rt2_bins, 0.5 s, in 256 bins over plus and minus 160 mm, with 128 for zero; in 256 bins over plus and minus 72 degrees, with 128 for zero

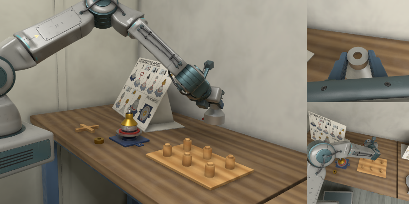R 667 -366 953, 86 6 -50, 8 -100 1, 38. Base. Camera -319 -883 1201, 76 61 -22, 63 -77 3

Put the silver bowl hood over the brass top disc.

0 75 205 167 128 128 180 188 128 128 128
